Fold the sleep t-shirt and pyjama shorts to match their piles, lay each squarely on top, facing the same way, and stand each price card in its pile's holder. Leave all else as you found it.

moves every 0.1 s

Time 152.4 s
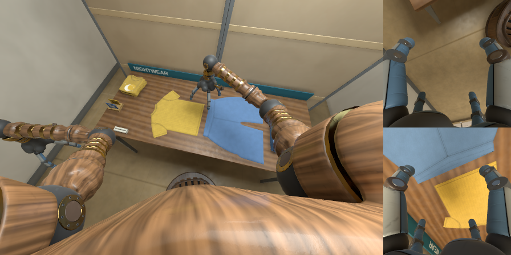C563 R525690414500600500401500484195t500390679i609500679m500609679r391500679e596627338 L292693313500600500599500516195t500610679i610500679m500390679r390500679e395638307

R501499499 L501499499
B502503498
B507510492
B513519485
B520528477
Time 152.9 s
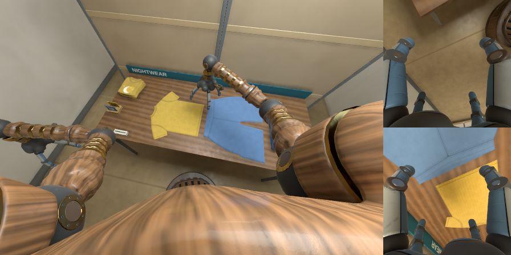C563 R524690415500600500401500484195t500390679i609500679m500609679r391500679e595627339 L292692313500600500599500516195t500610679i610500679m500390679r390500679e394638306

B526536471
B531542466
B534547462
B537550459
B538551458
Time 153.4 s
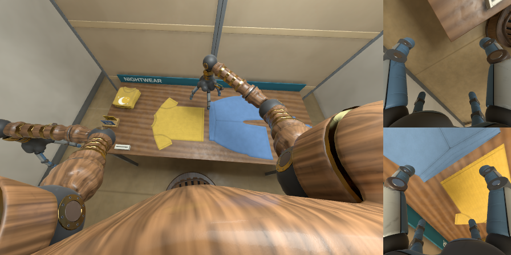C563 R525690415500600500401500484195t500390679i609500679m500609679r391500679e598627338 L292693313500600500599500516195t500610679i610500679m500390679r390500679e397638304

B538551458
L502498499 B537550459
B535546461
B530541466
B525535471
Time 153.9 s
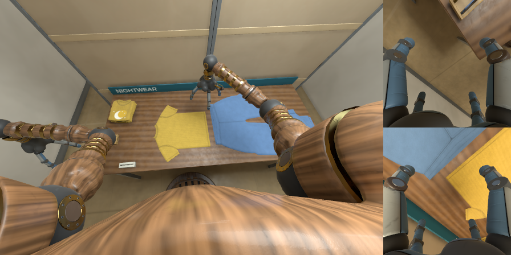C563 R526690414500600500401500484195t500390679i609500679m500609679r391500679e599627337 L293694312501600499599500516195t500610679i610500679m500390679r390500679e398638304

B520527477
B513518485
B506509493
hold
hold
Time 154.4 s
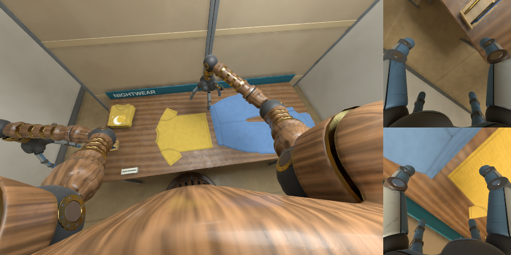C563 R526690414500600500401500484195t500390679i609500679m500609679r391500679e597627337 L293693312500600500599500516195t500610679i610500679m500390679r390500679e396638306

hold
hold
hold
hold
hold
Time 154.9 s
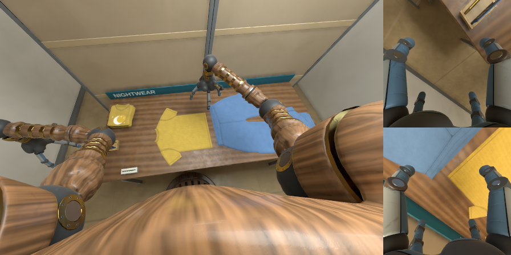C563 R525690414500600500401500484195t500390679i609500679m500609679r391500679e596627338 L293693312500600500599500516195t500610679i610500679m500390679r390500679e395638306

hold
hold
hold
Li503500499r497500499
Li513500495r487500495
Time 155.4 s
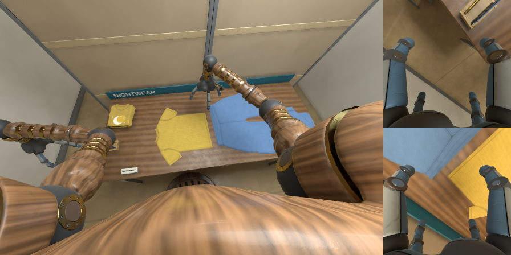C563 R525690414500600500401500484195t500390679i609500679m500609679r391500679e596627338 L292693313500600500599500516195t500610679i611500678m500390679r389500678e395638307

Li523500489r477500489
Li529500483r471500483
Li523500484r477500484
hold
Li507500494r493500494
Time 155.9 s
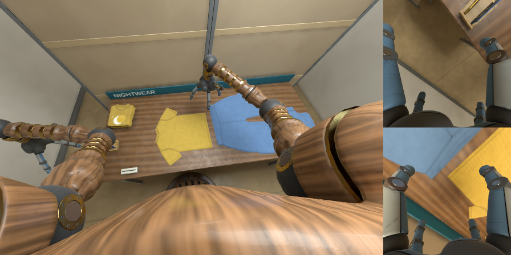C563 R525690414500600500401500484195t500390679i609500679m500609679r391500679e596627338 L292693313500600500599500516195t500610679i643500660m500390679r357500660e395638307

hold
hold
Ri503500499r497500499
Ri513500494r487500494
Ri523500489r477500489
Ri526500486r474500486
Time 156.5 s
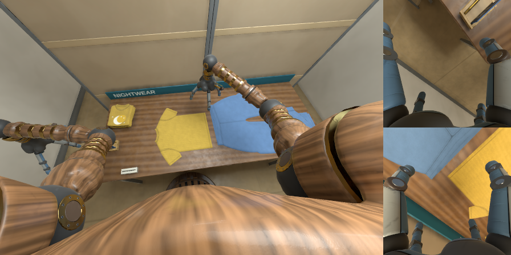C563 R525690414500600500401500484195t500390679i626500672m500609679r374500672e596627338 L292693313500600500599500516195t500610679i646500657m500390679r354500657e395638307

Ri522500486r478500486
Ri515500488r485500488
Ri509500492r491500492
hold
Rt500501500 Lt500499500m500501500
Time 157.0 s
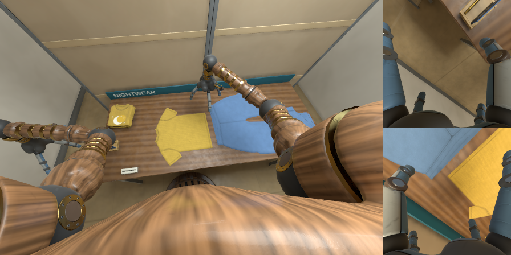C563 R525690414500600500401500484195t500390679i645500658m500609679r355500658e596627338 L292693313500600500599500516195t500610679i646500657m500390679r354500657e395638307

Rt500503501i500500501m500496501r500500501 L504499501500501500500t500497501i499500501m500504502r501500501
R501500499t500507502i496500503m500490503r504500503 L509498504500503500500t500493502i495500504m500511503r505500504
R501501499t500502501i500500501m500497501r500500501 L513498506500505500500t500498501i499500500m500503501r501500500
R501501498t500507502i497500503m500489503r503500503 L515499507500506500500t500492502i497500503m500512503r503500503
R501501498t500499498i503500498m500502498r497500498 L516499508500506500500t500501499i503500497m500497498r497500497
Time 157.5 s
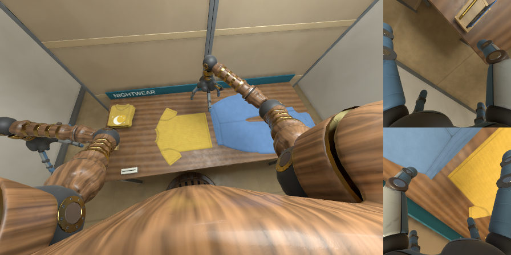C563 R525690414500600500401500484184t500397681i644500659m500601682r356500659e596628338 L298693316500600500600500508183t500602681i644500659m500400682r356500659e399640306

R501501498t500505501i499500501m500492502r501500501 L518498509500507500500t500495501i501500500m500508502r499500500
R501502498t500513502i497500503m500481503r503500503 L521498511500508500500t500487502i496500503m500519503r504500503
R500502498t500500499i501500499m500503498r499500499 L524499512500509500500t500500499i503500497m500497499r497500497
R500503498t500504500i500500499m500495500r500500499 L526499514500510500500t500496500i501500499m500504500r499500499
R500503498t500495497i503500497m500512496r497500497 L530499516500512499500t500506497i504500496m500488495r496500496
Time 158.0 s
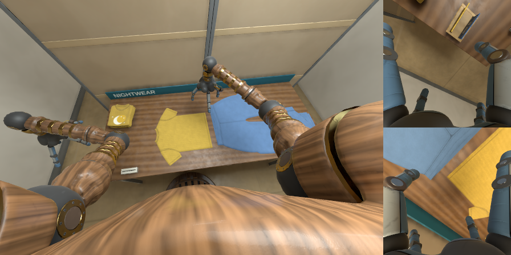C563 R525692414500600500401500484172t500402681i642500661m500595682r358500661e596628337 L310693323500600500600500490172t500597681i644500659m500405682r356500659e409645305

R501503498t500502498m500503497 L533498518500513499500t500499498i502500498m500495497r498500498
R501503498t500502498m500502497 L535499519500514500500t500498498m500497497e525509497
R500504497t500506500m500494499 L538499521501515499500t500493499m500506499e526509496
R500504497t500511501i502500498m500490502r498500498 L541499523500516499500t500493501i499500501m500507502r501500501e525509494
R500504497t500519501i499500501m500477503r501500501 L542499524500517499500t500485501i495500505m500519503r505500505e524509493
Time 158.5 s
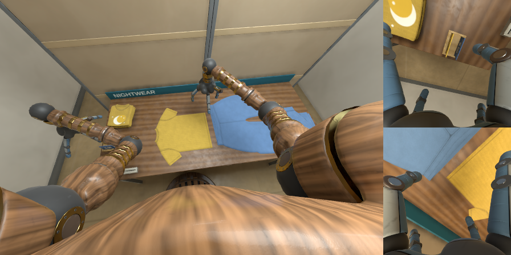C563 R525694413500600500401500484160t500411680i641500662m500591680r359500662e595629336 L331693335499600500592500462165t500591679i645500658m500407680r355500658e423652301

R500504497t500501500i504500496m500497500r496500496 L543498524500518499500t500499500i501500500m500502500r499500500e523508492
R499505497t500500499m500497498 L544499524500518499500t500497499m500504498e522508491
R499505498t500500499m500502498 L544499525500518499500t500502499i502500498m500496498r498500498e520506492
R500505497t500507499m500494498 L543499524501517499500t500493501i499500501m500513500r502500501e518505493
R500504497t500503500m500496500 L542499524500517499500t500501500i502500498m500500499r499500498e518503496
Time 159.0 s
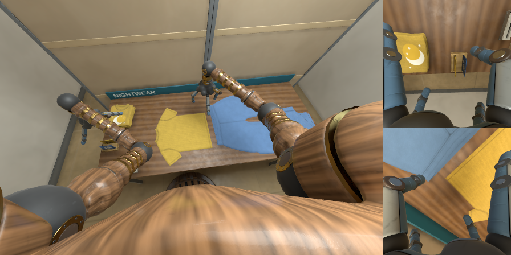C563 R524698412500600500401500484143t500419679i641500662m500581679r359500662e595631335 L355692349499600500574500433147t500584680i643500660m500417680r359500662e436657295

R500504497t500504500m500496500 L540499523500516499500t500497499i502500498m500504499e519500501
R499503498501501500500m500495500 L538498521500515499500t500493499m500503499e519498503
R499503498t500508500 L535498520501514499500t500490500m500510500e517498503
R499503497500500500500t500508500m500495500 L532499518501514499500t500491500m500511500e515497502
R500503497t500508500m500495500 L529499516500512500500t500493500m500505500e512497502
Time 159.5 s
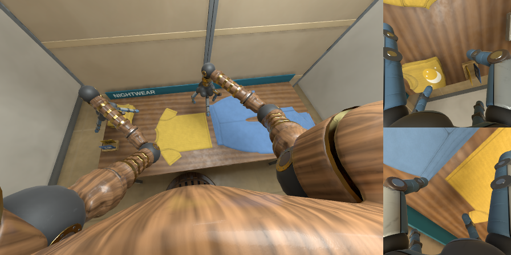C563 R524700411500600500401500485128t500427679i641500662m500575679r359500662e594632334 L374692361500600500552500415129t500574679i643500660m500426679r360500663e446657294

R500502498t500503500m500495500 L526499514500510500500t500495500m500505500e510498502
R499502498t500504500m500495500 L522499512500509499500t500495500m500505500e508498503
R499501498t500504500m500495500 L520499511500509499500
R499501498t500504500m500495500 L517499510500507500500t500495500m500505500
R500501498t500503500i504500496m500495500r496500496 L515500508500506500500t500493499i502500498m500510499r496500496
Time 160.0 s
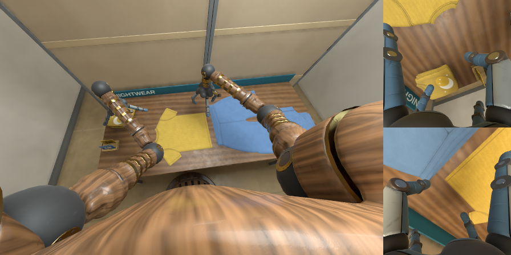C563 R523701411500600500401500485115t500433679i641500662m500568679r359500662e594633334 L386692368499600500538500407115t500567679i643500660m500432679r360500663e450657293

R500501498t500511498i502500498m500483498r498500498 L513500506500506499500t500485497i498500501m500522496r499500499
Rt500502500i505500496m500497500r495500496 L511499505501505499500t500498500i503500497m500503500r494500495
Rt500512498i503500498m500483497r497500498 L508499504501503500500t500503501m500495501r495500496
Rt500496501m500506501
Ri504500496r496500496 Li503500497r496500496
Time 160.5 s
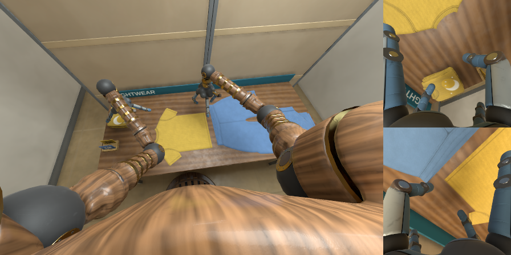C563 R523702411500600500401500485097t500440678i643500660m500557678r357500660e594633334 L390692370500600500532500405108t500564679i642500661m500436679r356500660e451657293

R499500499i503500497r497500497 Li503500497
hold
Li503500497r496500496
Lr497500497
R500498498 L499499498i503500497
Li504500497
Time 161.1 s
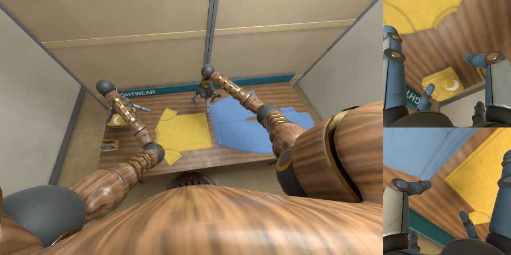C563 R523702411500600500401500485109t500436679i646500658m500564679r354500658e594633333 L390692370500600500532500405109t500564679i638500665m500436679r358500661e451657293

R499498498 Lr497500497
R499499498
Li505500496r497500497
R500499499500501500500 L500499499i505500496r497500497
R500499499500503500500 L502499501i504500496r497500497
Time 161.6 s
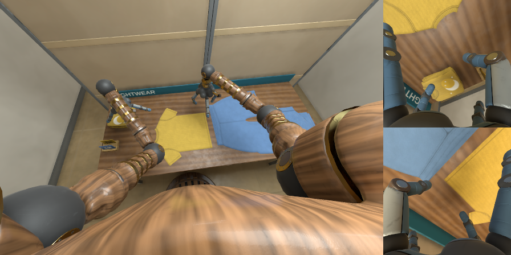C563 R523702411500600500401500486109t500436679i646500658m500564679r354500658e594633333 L390691370500600500532500405109t500564679i644500659m500436679r360500663e451657293

R500500498500504500500t500501500m500498500 L505499503t500499500m500501500r494500495
R499501498500504500500m500499500 L506499504500501500500i503500497r497500497
R499501498500505500500 L505499504i503500497r494500494
R500501498500506500500t500501500 L505500504t500496499i502500498m500507499r498500498
R500501498501506500500m500499500 L506500504t500498500i503500497m500502500r496500497
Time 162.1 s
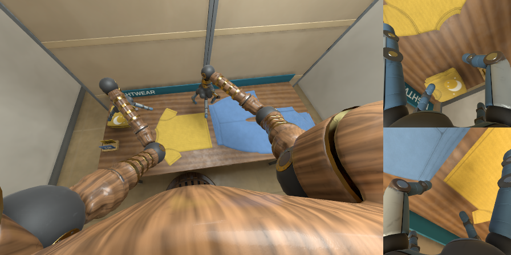C563 R523703410500600500400500496107t500437679i646500658m500563679r354500658e593634332 L394692373500600500531500405103t500562678i642500661m500439678r355500658e452657294

R500501498501506500500t500505499i498500502m500493499r502500501 L507500505500501500500t500494499i503500498m500508499r500500501
R499501498500507500500t500502500i501500500m500498500r499500500 L507500505t500500501i505500496m500500501r499500499e505495507
R499501498500508500500t500507499i498500502m500490498r502500502 L508500506m500499500
R500502497500508500500t500499500i501500499m500500501r498500499 L509501506t500501501m500498501r498500498
R500503497500509500500t500500501m500501500 L509501507500501500500t500499500r496500496
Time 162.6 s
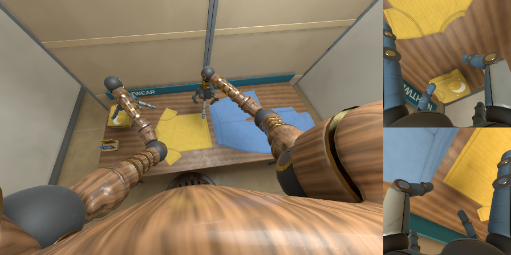C563 R523704409500600500401500511096t500441678i644500660m500557678r354500658e592637331 L398692377500600500530500405101t500561679i645500659m500440679r357500660e455655295

R499502498500510500500t500500501i502500498m500501501r499500499 L510501508r497500497
R499502498500510500500i503500497m500501500 L511501509501501499500t500494499i500500499m500509499r499500499
R500503497500511500500t500503500i502500498m500498500 L511501509t500497500i501500498m500503500r497500497
R500504496500512499500t500504499m500495499r501500501 L512502509500502500500t500493499i501500499m500509498r498500498
R499504497500513499500t500509498i499500500m500487498r505500505 L513503510t500487497i499500501m500517495r502500501
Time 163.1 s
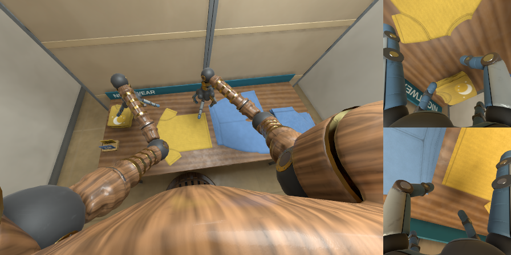C563 R523706409500600500405500532091t500444679i643500661m500556678r354500658e590640328 L405693383500600500527500404087t500554678i641500662m500447678r358500661e457654297

R499504498501514500500t500502500i503500497m500498500r499500500e495503499 L513503511500501500500t500498500i505500496m500504500r496500497
R499505497501515500500t500509498i501500499m500489498r503500502 L514504511501501500500t500495499i502500498m500508499r498500498
R500505496500515500500t500499501i505500496m500503501r498500498 L515504511501502500500t500504502i505500496m500492503r497500497
R500505496500516500500t500501501i506500495m500500501r498500498 L515505511m500497501r494500495
R499506497500517500500t500500501i505500495m500499501r496500496 L515505512500501500500t500501501r497500497
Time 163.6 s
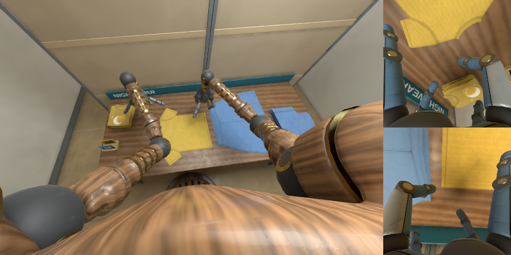C563 R523709408500600500419500559082t500449679i644500660m500551678r358500661e588644325 L413696390500600500526500403081t500551679i643500660m500451678r360500663e459652299

R499506497500517500500i503500497m500498501r495500496 L515506512500502500500t500498500m500501500r493500493
R500506497500517500500t500504499m500495499r497500497 L514507512t500496499i502500498m500505499r495500496
R500506497500518500500t500511497i495500504m500485496r499500499 L515507512501502500500t500489497i499500501m500516496r498500498
R499506497501518500500t500501500i501500499m500498500r496500497 L515507511t500496501i503500497m500503501r494500495e506493508
R499507497501518499500t500507498i496500503m500489497r498500498 L515508511501502499500t500494499i501500499m500508498r497500498
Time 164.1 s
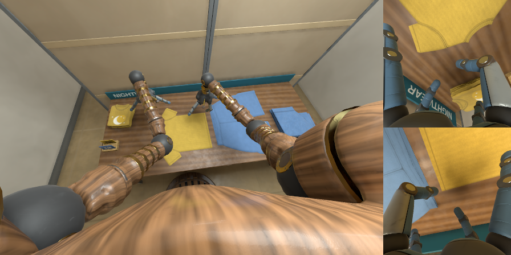C563 R523714407500600500444500583065t500456677i643500660m500541677r357500661e584648321 L422701397500600500522500402065t500543678i643500660m500459677r359500662e462649302

R499507496500518499500t500498502i503500497m500504502r495500495e494503499 L514508511t500502502i504500497m500497503r494500495
R499507497500518500500t500502500i501500499m500497500r499500499 L514508510500502500500t500498500i503500497m500503500r497500497
R500507497500518500500t500510497i497500503m500485495r504500503 L513508510t500489496i500500499m500515495r502500501
R500507497500518500500t500503501i502500499m500499501r499500499 L513509509500502500500t500496501i502500498m500502501r499500499
R500506497501517500500t500501502 L512509509t500497499i499500501m500505499r501500501
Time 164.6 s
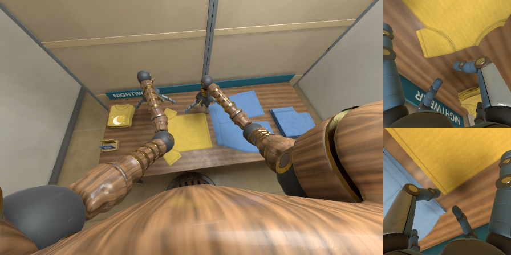C563 R523718406500600500477500597051t500462677i644500659m500533676r357500660e580651318 L430706403500600499519499402051t500537677i644500659m500467677r356500659e464646305

R499507497501517500500t500500501i501500499m500499501r499500499 L512509508501501500500t500492498i495500504m500511496r506500505
R499506497500517500500t500512495i496500503m500481493r505500505 L511509507t500501501i501500499m500499501r499500499
R499506497500516500500t500501500i501500499m500501501r499500499 L510511507t500496499i498500502m500506498r502500501
R500507497500515500500t500505499i499500500m500496499r501500501 L510512507501501500500t500504503i504500496m500492504r495500496
R500506498500514499500t500495504i503500497m500509505r497500497 L509512506t500498500i501500500m500502500r499500499
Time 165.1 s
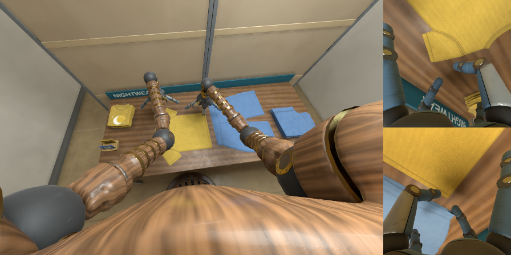C563 R523722405500600499508501600043t500467677i643500660m500530676r359500662e576654315 L436712408499600500517500402046t500534678i643500659m500469677r356500659e465644307

R499506498501514499500t500499500i501500499m500499500r496500496 L508512505t500491496i495500504m500512495r504500504
R499506497501513500500t500506498i497500503m500489496r499500499e497500500 L507512504500501499500t500500501i502500499m500497501r499500499
R499505497500512500500t500501500i501500499m500499500r495500496 L507512504t500497499i499500501m500504499r501500500
R500504498500512500500t500507498i496500503m500493497r498500498 L507511504t500504504i504500496m500492505r497500497
R499504498500511500500t500497503i503500497m500507504r494500495 L506511504t500499500i501500499m500500501
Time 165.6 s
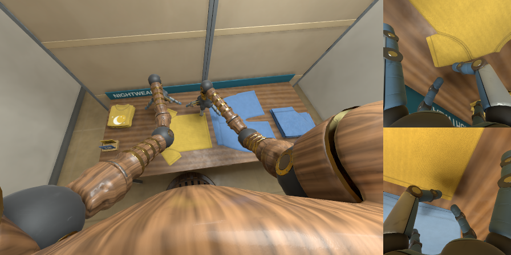C563 R523726404500600499533501595035t500470677i642500660m500525675r359500662e574656313 L440720411500600499517499401041t500531678i642500661m500471677r360500663e464643309

R500504498500510500500t500501500i501500499m500500501r496500496 L505510503501501500500t500492497i499500500m500511496r498500498
R500504498501509500500t500507497i497500503m500489496r499500499 L504510502t500498500i504500496m500502500r495500496
R499504498501508500500t500501500i502500499m500500501r496500497 L503509501t500495498i501500499m500507497r499500499
R499503498500507500500t500503499i498500502m500496498r498500498 L503508501t500504503i507500494m500492504r494500495
R500502498500507500500t500496503i503500497m500509504r495500495 L503507501t500504502m500494503
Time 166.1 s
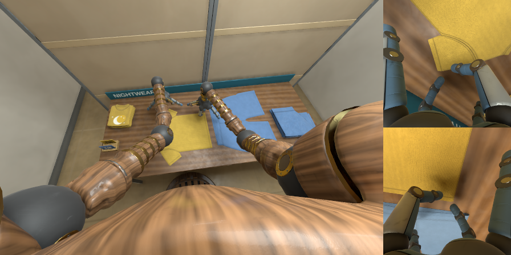C563 R523728404500600500548500588031t500472677i643500660m500523676r357500660e572657311 L443725413500600500516500401034t500528677i642500661m500475677r358500661e463642311

R500502499500506500500t500498502 L503507501t500503502i505500496
R499502499500505500500m500506503 L502505501i503500497r497500497
L501503500i501500499
hold
Lr497500497
Lr496500496
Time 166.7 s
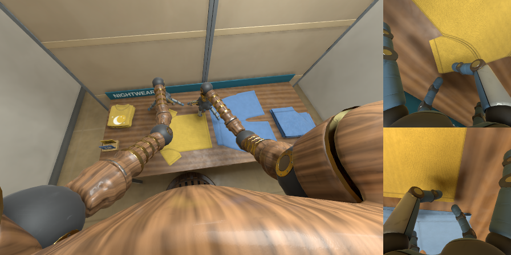C563 R523729404500600500553501585040t500470679i646500657m500530679r354500657e572658311 L444728414500600500516500401040t500530679i646500657m500471679r357500660e462641311

R500499498500501499500t500501500m500499500 L500499499m500501500r497500497
R500500498500503499500 L501502500m500500501r496500496
R499501499500504500500 L502504500500501500500m500501500r497500497
R499502499501505500500 L502505500t500496499i498500502m500505498r498500498
R500502498501504500500 L501504500t500499500i499500500m500500499r497500497
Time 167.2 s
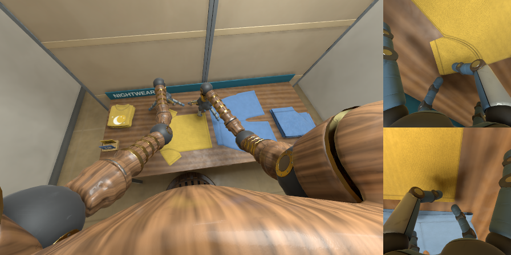C563 R523730404500600500558500582038t500471679i646500657m500529679r354500657e571658310 L445730414500600500515500401038t500529678i646500658m500472679r358500661e462640312

R499500498500502500500 L500502499m500499500
R499499499 Li501500499r497500497
Li505500496
Li505500496
Lr497500497
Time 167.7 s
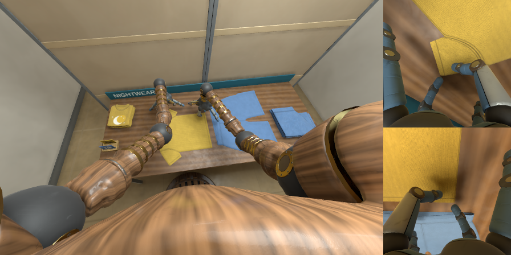C563 R523730404500600500559500581038t500471679i646500657m500529679r354500657e571658310 L445730414500600500515500401038t500529679i646500658m500471679r360500663e462640312

R500500498 L499501498r497500497
R500502498 L499503498r497500497
R499505498 L499504498r497500497
R499506498 L500505498
R500507498 L500507497r495500496
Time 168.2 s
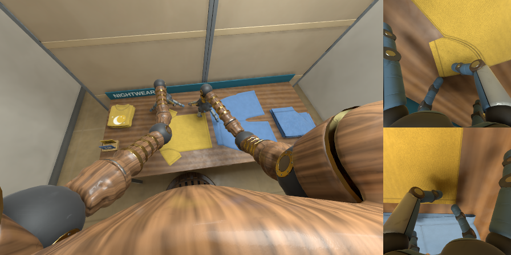C563 R523733403500600500559500581038t500471679i646500657m500529679r354500657e570658310 L445733414500600500515500401038t500529679i645500659m500471679r363500665e461640313

R500506499 L500507497
R499504499 L500505498
R499502499 L500502498r495500496
R500501498 Lr495500496
hold
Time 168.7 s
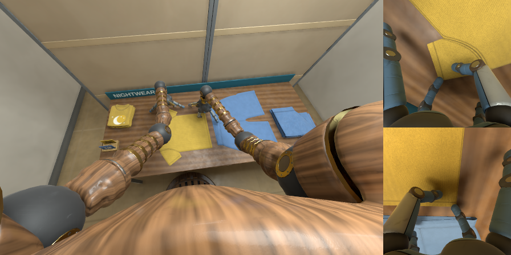C563 R523735403500600500559500581038t500471679i646500657m500529679r354500657e570659309 L445735414500600500515500401038t500529679i645500659m500471679r356500660e461640312

hold
L499500498r498500498
R499501499 L499502498
R499503499 L499503499
R500502499 L499502499
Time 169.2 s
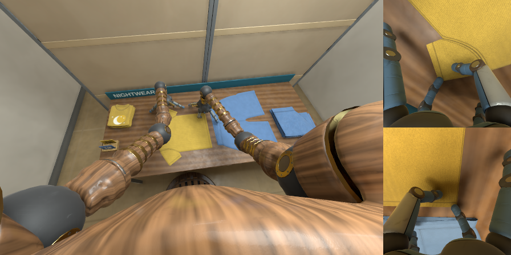C563 R523736403500600500559500581038t500471679i646500657m500529679r354500657e570659310 L445736414500600500515500401038t500529679i645500659m500471679r356500659e460640313

R500500499
hold
hold
R499501499 L500500499
R499502499 L500502499
hold
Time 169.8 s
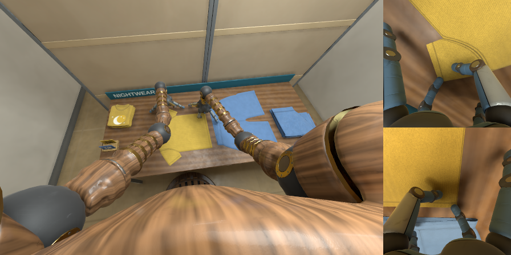C563 R523737403500600500559500581037t500471679i646500657m500528678r354500657e570659310 L445737414500600500515500401038t500529678i645500659m500472678r356500659e460640313

hold
R500502499m501501501
Rt500500501
Rt500502501m501499501 L499501498t500499501m500501501r498500498
R499502498t500506497i498500502m500491496r502500502 L499501497t500493497i500500499m500510496r499500499
R499502497t500515492i495500505m500478489r505500504 Lt500484492i497500503m500523488r503500502
R499502497t500522487i492500506m500468480r508500506 L500501496t500475486i494500505m500534478r506500505
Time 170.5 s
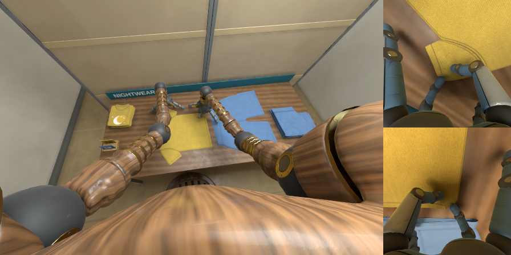C563 R523737403500600500559500581022t500478676i644500659m500519675r356500659e570659310 L445737414500600500515500401021t500522676i642500661m500481675r358500661e460640313

R499500498t500520488i492500506m500472481r508500506 L500499496t500479487i492500506m500529480r508500506
R498498497t500513492i492500506m500482487r508500506 L500498496t500487493i492500506m500517489r506500505
R498498496t500512493i492500506r508500505 L500498496t500492495i492500506m500511494r506500504
Rt500513493i492500505m500482489r508500505 L500499496t500512509i511500491m500482514r486500488
R498499497t500516491i492500505m500480488r508500505 L500499497t500504505i510500492m500488510r486500489
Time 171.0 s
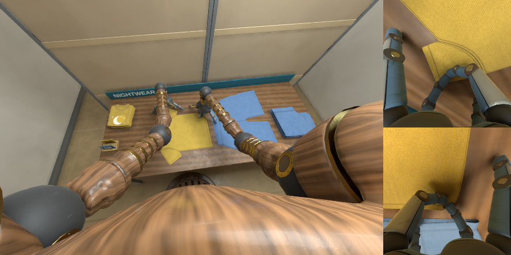C563 R523737402500600500559500581000t500487672i632500669m500506668r368500668e569659309 L445737412500600500515500401000t500512673i634500667m500496667r368500669e461642311

R498499497t500516492i492500505m500482490r506500504 L500499497t500507506i512500490m500484511r486500489
R498499497t500514494i492500505m500486494r506500504 L499499496t500501502m500495504
R498499497t500511496i491500505m500490497r507500504 L499499496e502497503
R498499497t500509497i493500504m500493499r506500503 L499500496t500499500i501500499m500501502
R498500497t500507497i502500499m500496499r499500499 L500500496t500499500m500500501
